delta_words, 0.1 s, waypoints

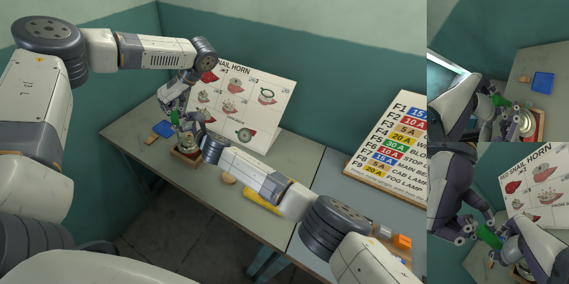R -132 481 530, -89 31 34, 36 0 93, 23, tips 15 20 124, 15 73 125, 6 44 74, -10 41 65, -22 40 58. L -136 439 533, 0 100 0, 98 0 18, 11, tips 16 -28 124, 16 -64 125, 7 -43 69, -10 -40 61, -21 -39 56. Base. Head 24 48. Camera 646, 0 74 67, 100 0 0

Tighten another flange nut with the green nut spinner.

R near 1 tipaway 0 close 1t500500500i500500500m500500501r500500501l501500500 L right 0 tipaway 0 close 11t501488496i502512496m500500498r500500498l500500499 B500500500 E499500
